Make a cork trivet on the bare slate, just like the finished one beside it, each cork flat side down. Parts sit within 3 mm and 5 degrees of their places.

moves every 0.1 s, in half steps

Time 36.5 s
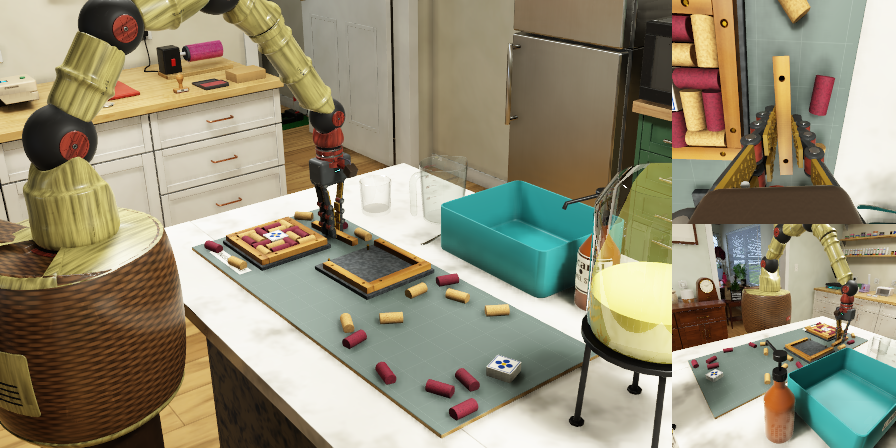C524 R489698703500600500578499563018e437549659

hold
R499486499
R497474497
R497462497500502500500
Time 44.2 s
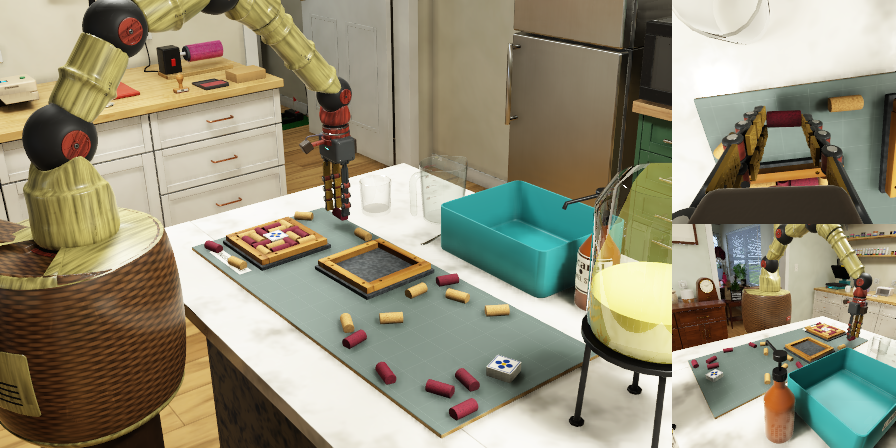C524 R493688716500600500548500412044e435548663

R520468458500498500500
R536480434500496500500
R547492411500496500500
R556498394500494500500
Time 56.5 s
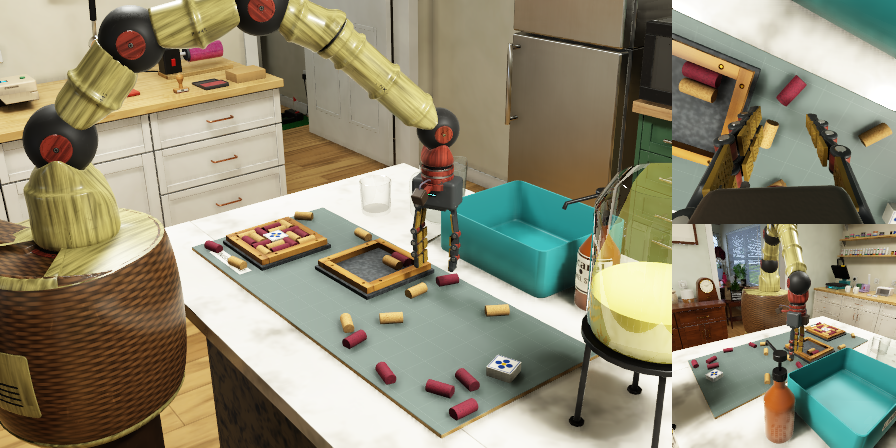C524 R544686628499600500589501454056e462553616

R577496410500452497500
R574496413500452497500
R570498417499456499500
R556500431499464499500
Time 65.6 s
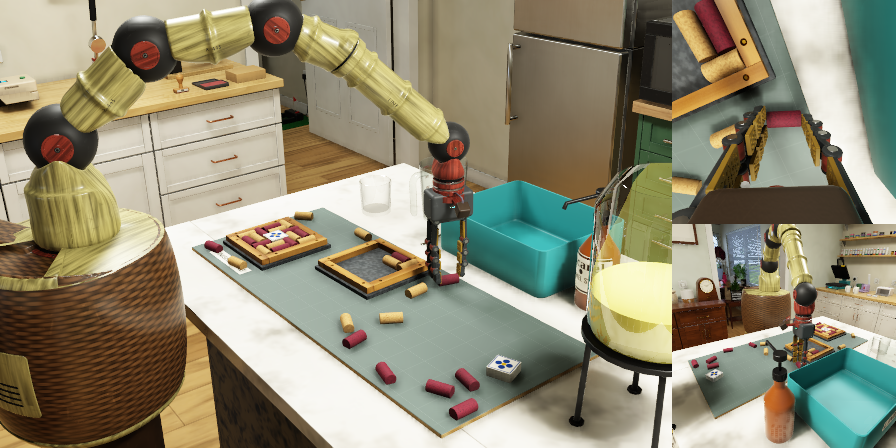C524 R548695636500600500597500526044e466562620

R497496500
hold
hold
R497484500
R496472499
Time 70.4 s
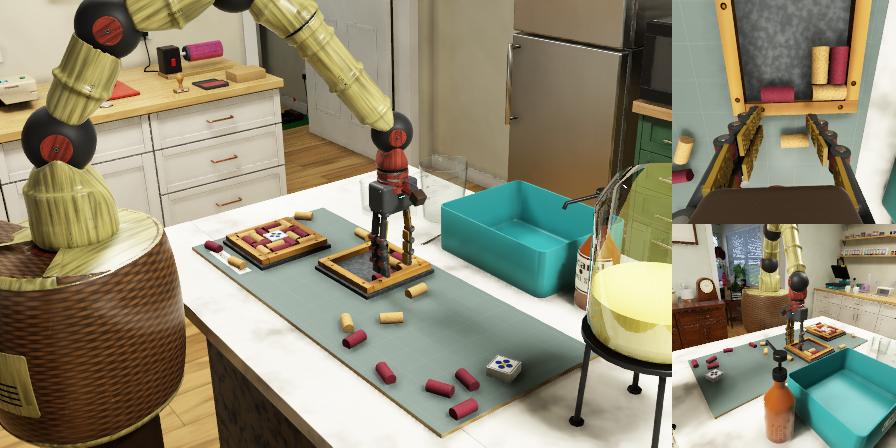C524 R522688632500600500581500559056e452543618

R551498458
R531502472
R514502486
R503502494500498497500
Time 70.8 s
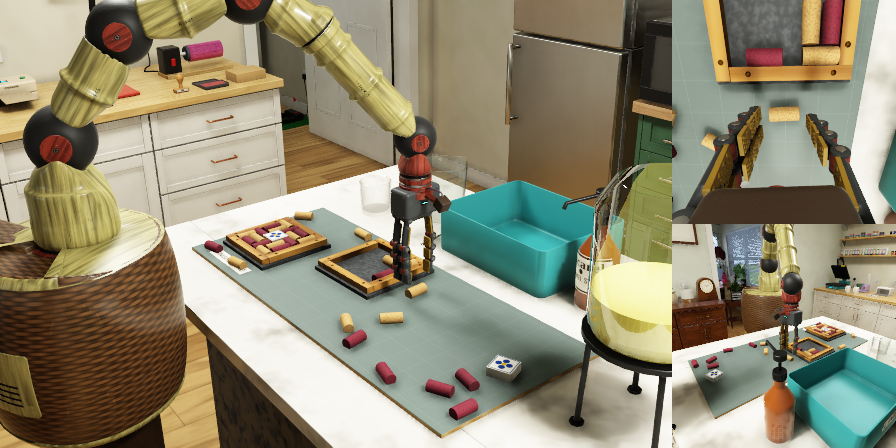C524 R531689626499600500580501560056e456546615

R499500499
hold
R497498500
hold
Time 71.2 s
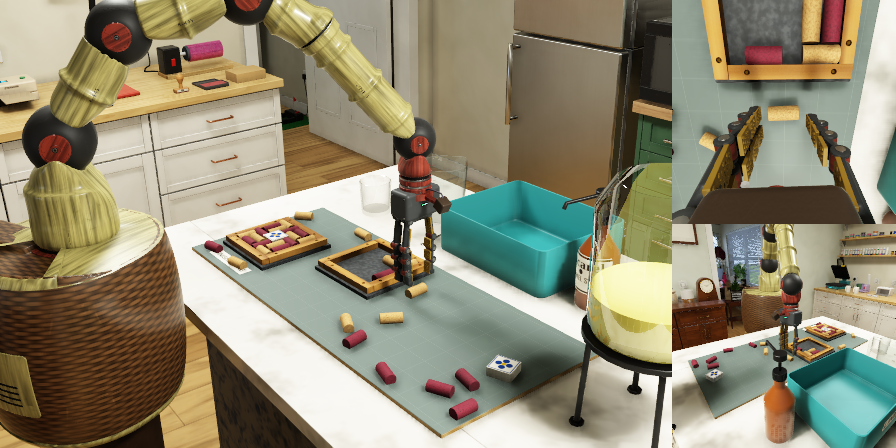C524 R531689625500600500579500561056e456547614

hold
R496508499
R496520499500502500500
R496524499
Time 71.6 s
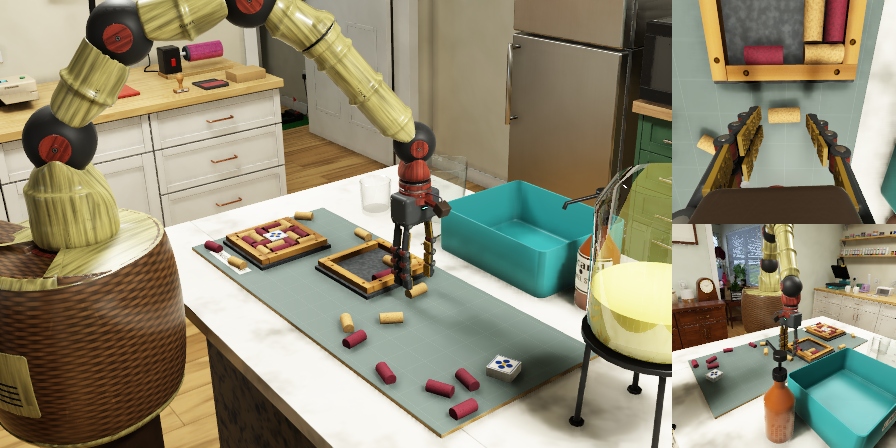C524 R530692625500600500580500560056e457549615

R499518499500500500484
R496510499
hold
R497496500
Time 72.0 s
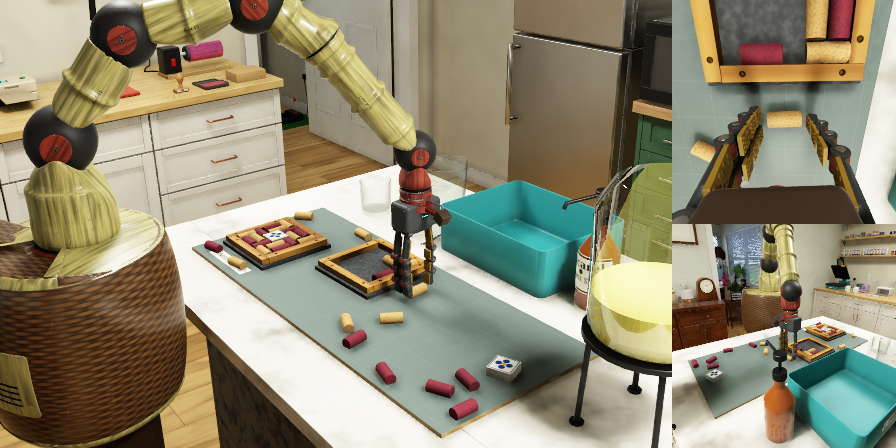C524 R530695625500600500580500560056e458551615

hold
hold
hold
hold
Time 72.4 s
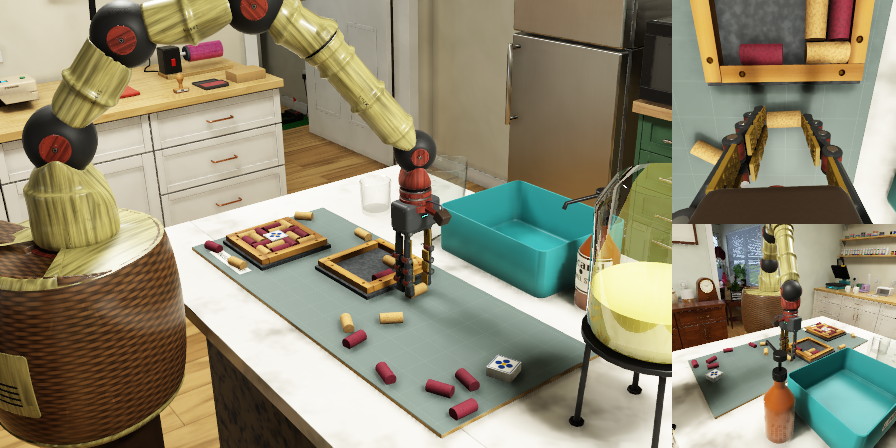C524 R531695625500600500580500560044e458551615

hold
R497484500
R497472500
R496460501
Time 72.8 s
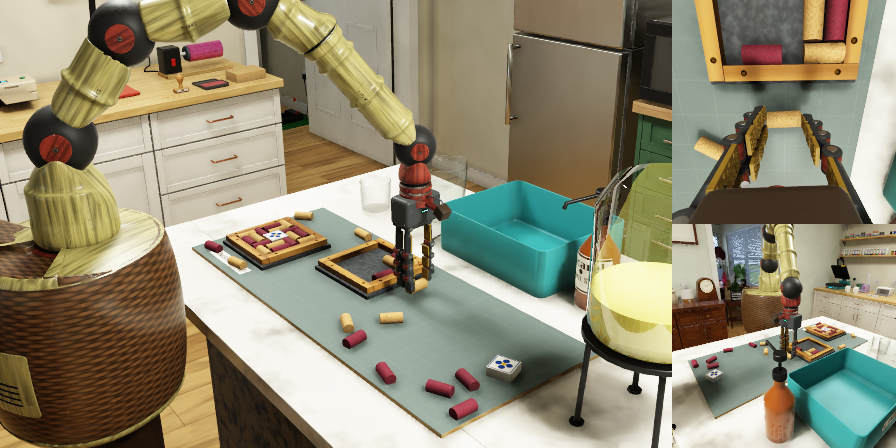C524 R531692625500600500580500560044e457549615

R490454504
R477456517
R459468532500502500500
R442482549
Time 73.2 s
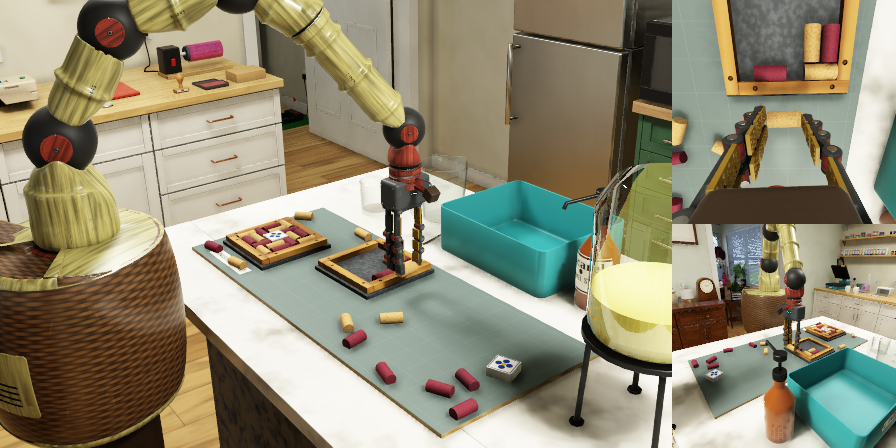C524 R525684631500600500580500560044e452542616

R430492557500502500500
R433500555501504501500
R445502546
R464504529
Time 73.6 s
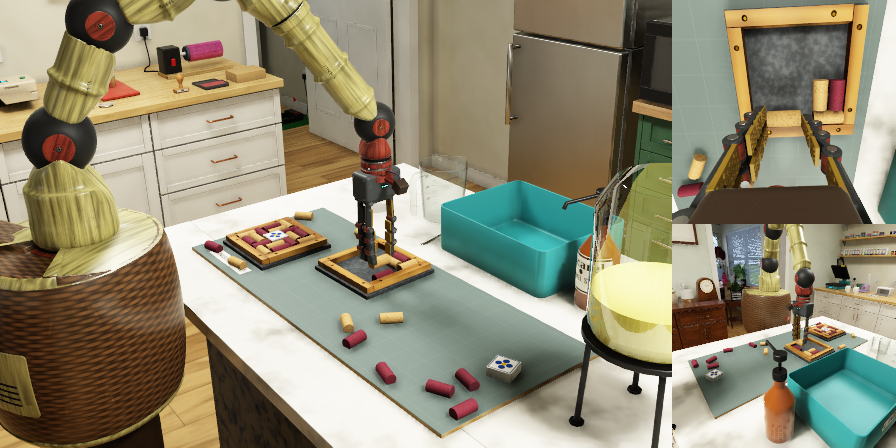C524 R512685642500600500581500558044e445537623

R480506514
R490506504
R496504499
hold
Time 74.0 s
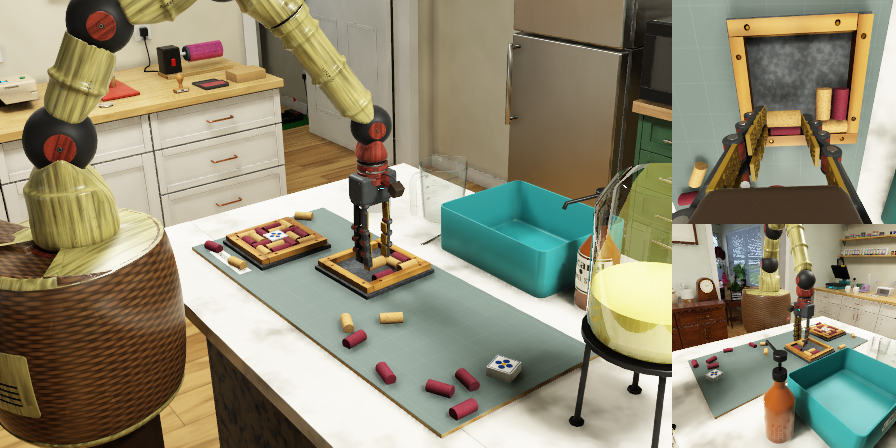C524 R510687643500600500581500558044e445538624

R497496500
hold
hold
hold
R499502499499500499500
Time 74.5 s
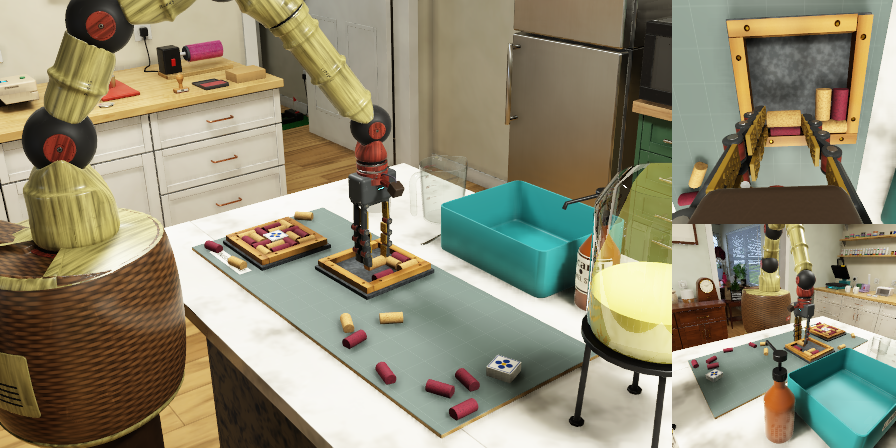C524 R510687643500600500581500558044e445538624

R497506500
R496508501
R497506500500502500500
R499508499
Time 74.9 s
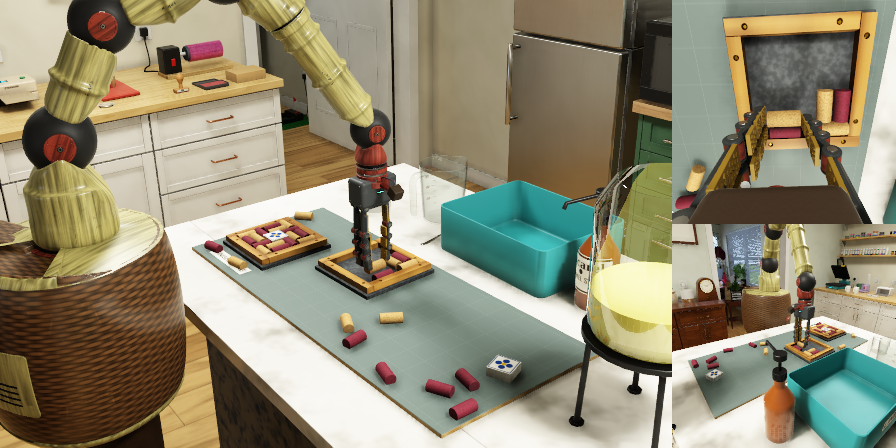C524 R510689643500600500582500558044e446539624

R497508497
R496508499
R496506499
R496506499
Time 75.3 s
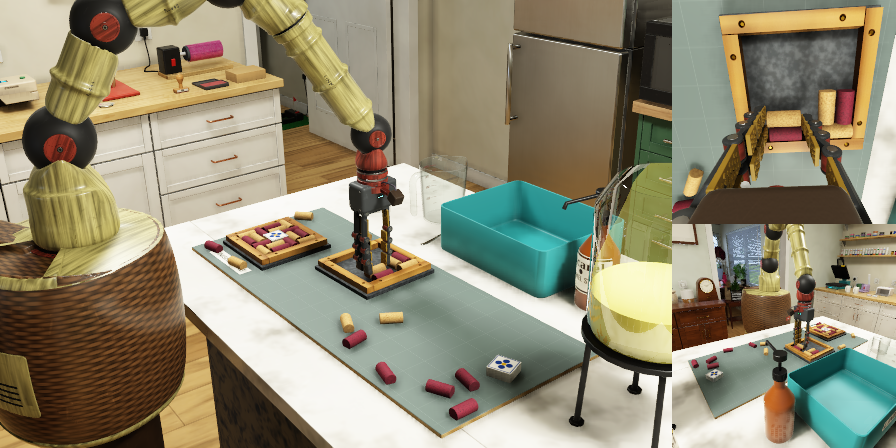C524 R510691643500600500582500558044e447541625

R497504500500500500512
R497502500
hold
hold
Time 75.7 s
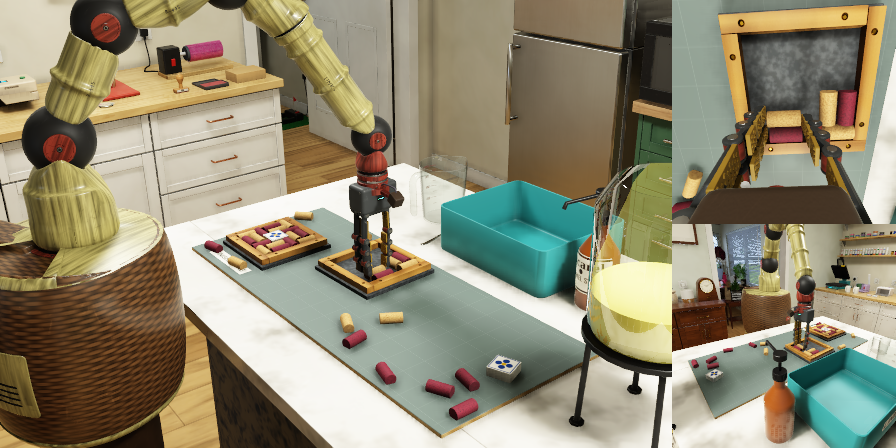C524 R510692643499600500582501558044e448541625

hold
hold
hold
hold
